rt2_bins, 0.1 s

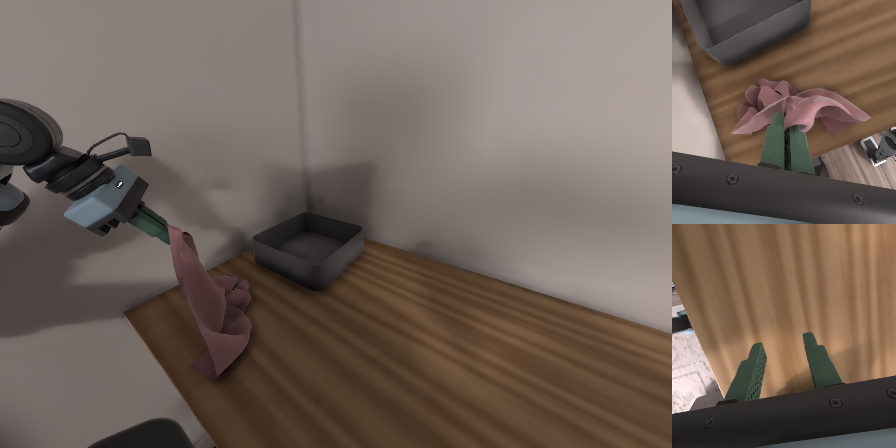R 406 -153 924, 21 14 -97, 98 -2 21, 40. L 356 509 997, 51 -10 -85, -54 -81 -23, 3. Base. Head 35 25. Camera 235 53 1188, 74 52 -42, 57 -82 0

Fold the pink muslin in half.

0 128 128 128 128 128 128 161 131 124 140 128 122 126 255 128 128 128 128 128
